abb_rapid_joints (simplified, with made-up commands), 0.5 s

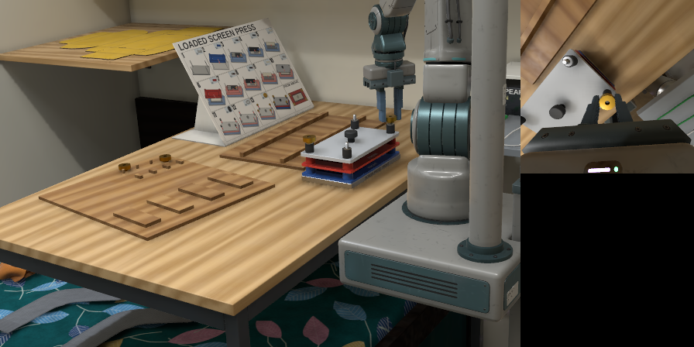R joints 74 15 30 122 -10 46 2, 330 -292 950, 0 0 -100, -63 -78 0, 27. Torso joints 480. Base. Camera -539 1341 1461, 58 -75 -33, -80 -59 -7
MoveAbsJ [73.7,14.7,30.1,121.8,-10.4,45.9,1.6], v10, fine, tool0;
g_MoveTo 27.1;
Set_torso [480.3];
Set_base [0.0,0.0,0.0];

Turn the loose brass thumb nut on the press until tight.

MoveAbsJ [63.9,13.3,19.1,122.2,-6.3,45.4,60.2], v100, fine, tool0;
g_MoveTo 0.1;
Set_torso [481.2];
